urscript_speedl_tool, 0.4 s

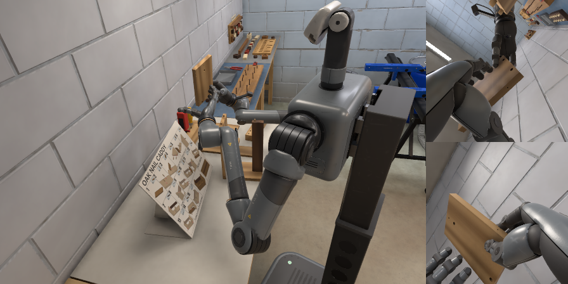R -59 508 1134, -52 -30 -80, -53 -63 57, 5, tips 29 46 119, 26 73 127, 6 61 126, -13 51 120. L -117 492 1016, -68 -27 68, -72 3 -70, 96, tips 17 33 109, 31 -126 110, 6 -127 111, -20 -127 107. Base. Camera 892, -5 57 82, 100 8 0

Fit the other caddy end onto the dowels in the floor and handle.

speedl(in_tool([-0.038, 0.069, 0.041, 0.00, 0.00, -0.15]), a=5) # right
rq_move(255) # right
set_thumb([0.003, 0.000, -0.001]) # right
set_index([0.000, 0.000, 0.000]) # right
set_middle([0.000, 0.000, 0.000]) # right
set_ring([0.000, 0.000, 0.000]) # right
speedl(in_tool([0.000, 0.000, 0.000, 0.00, 0.00, 0.00]), a=5) # left
rq_move(0) # left
set_thumb([0.000, 0.000, 0.000]) # left
set_index([0.000, 0.000, 0.000]) # left
set_middle([0.000, 0.000, 0.000]) # left
set_ring([0.000, 0.000, 0.000]) # left
set_base([0.000, 0.000, 0.000])
